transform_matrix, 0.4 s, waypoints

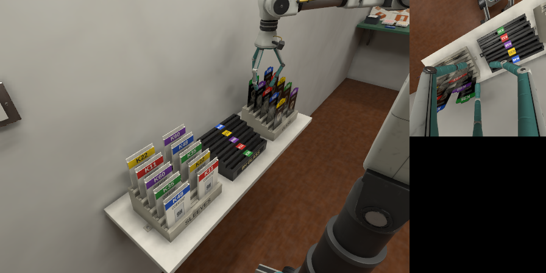R 478 -391 274, -3 -1 -100, 84 54 -3, 65, tips 0 -37 200, 34 20 200, -34 20 200. Base. Camera 65 448 698, 51 -61 -60, -76 -65 0
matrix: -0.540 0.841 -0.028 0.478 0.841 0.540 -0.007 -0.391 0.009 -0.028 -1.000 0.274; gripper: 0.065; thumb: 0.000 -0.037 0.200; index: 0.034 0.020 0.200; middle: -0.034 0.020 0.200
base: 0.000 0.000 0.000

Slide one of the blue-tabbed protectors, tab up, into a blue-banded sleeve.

matrix: -0.218 0.975 -0.036 0.466 0.976 0.218 -0.007 -0.455 0.001 -0.037 -0.999 0.262; gripper: 0.026; thumb: 0.000 -0.017 0.200; index: 0.016 0.009 0.200; middle: -0.016 0.009 0.200
